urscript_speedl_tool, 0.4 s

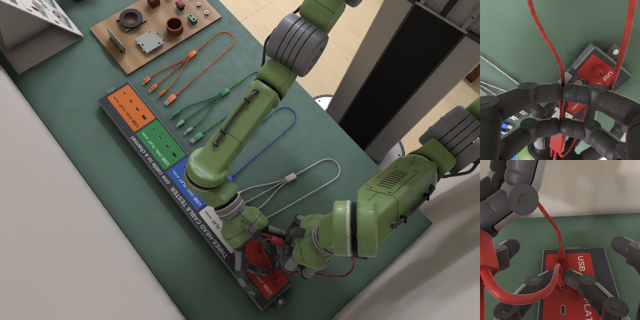R 124 911 108, 56 47 -68, -78 2 -63, 87, tips 18 -46 147, 18 57 147, -18 9 147, -18 -9 147. L 162 854 143, -17 98 5, -28 0 -96, 0, tips 19 9 131, 18 -5 132, -18 -6 132, -18 8 132. Base. Camera 980, 6 93 36, 100 -6 0

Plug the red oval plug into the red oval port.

speedl(in_tool([0.000, 0.000, 0.000, 0.00, -0.01, 0.00]), a=5) # right
rq_move(79) # right
set_thumb([0.000, 0.000, 0.000]) # right
set_index([0.000, 0.000, 0.000]) # right
set_middle([0.000, 0.000, 0.000]) # right
set_ring([0.000, 0.000, 0.000]) # right
speedl(in_tool([0.000, 0.000, 0.000, 0.00, 0.00, 0.00]), a=5) # left
rq_move(255) # left
set_thumb([0.000, 0.000, 0.000]) # left
set_index([0.000, 0.000, 0.000]) # left
set_middle([0.000, 0.000, 0.000]) # left
set_ring([0.000, 0.000, 0.000]) # left
set_base([0.000, 0.000, 0.000])
